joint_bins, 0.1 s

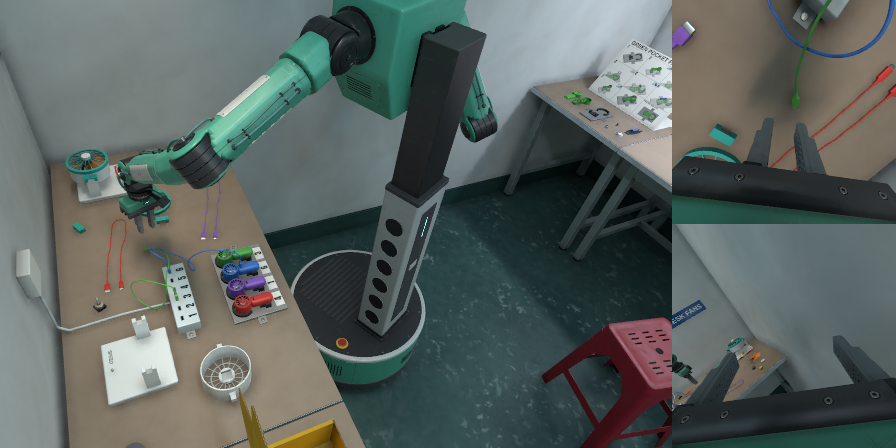R joints -36 4 37 127 104 -61 120, 353 -345 347, 83 55 -7, 51 -80 -30, 110. L joints 4 68 -35 82 66 -57 6, 410 620 87, 1 5 -100, 2 100 5, 25. Torso joints 847. Base. Camera -608 1101 1126, 42 -59 -69, -76 -64 9

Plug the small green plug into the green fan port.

128 128 128 128 128 128 128 255 129 125 125 129 110 126 143 58 128 128 128 128
